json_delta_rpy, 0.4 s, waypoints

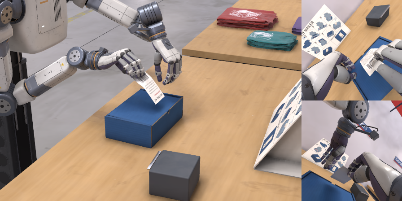R 508 -72 989, 82 -3 -58, 58 -2 82, 0, tips 15 40 124, 21 52 125, 4 53 125, -12 51 121, -27 50 109. L 560 0 952, -14 1 -99, -95 29 14, 10, tips 15 -34 124, 21 -59 125, 4 -60 125, -13 -60 122, -28 -62 110. Base. Camera 1136 -1451 1571, -36 84 -41, 92 39 0

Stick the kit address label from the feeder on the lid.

{"right": {"position": {"x": -2.4, "y": 1.2, "z": -33.2}, "rotation": {"roll": 0.0, "pitch": -0.5, "yaw": -2.0}, "thumb": {"thumb_x": 0.9, "thumb_y": 3.4, "thumb_z": -1.0}, "index": {"index_x": -0.2, "index_y": -2.2, "index_z": -0.8}, "middle": {"middle_x": 0.1, "middle_y": -1.3, "middle_z": -0.6}, "ring": {"ring_x": -0.1, "ring_y": -0.8, "ring_z": -0.2}}, "left": {"position": {"x": -0.4, "y": -0.3, "z": -0.6}, "rotation": {"roll": 0.0, "pitch": 0.0, "yaw": 0.1}, "grip": 0.10, "thumb": {"thumb_x": 0.1, "thumb_y": 0.0, "thumb_z": 0.0}, "index": {"index_x": 0.0, "index_y": -0.1, "index_z": 0.0}, "middle": {"middle_x": 0.0, "middle_y": -0.1, "middle_z": 0.0}, "ring": {"ring_x": 0.0, "ring_y": 0.1, "ring_z": 0.0}, "little": {"little_x": 0.1, "little_y": 0.0, "little_z": 0.0}}, "base": {"forward": 0.0, "left": 0.1, "turn_left": 0.0}}
